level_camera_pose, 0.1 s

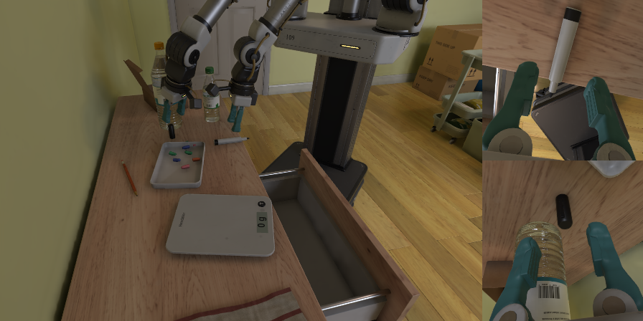R -188 366 735, -27 95 18, -55 0 -84, 42. L -17 384 719, -19 98 -5, -24 0 97, 42. Camera 627, 0 58 81, 100 -1 0
R453592434473595518445500416042 L496596430481598495476500597042

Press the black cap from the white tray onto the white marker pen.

R453592434473595518445500416034 L496597430481598495476500597034
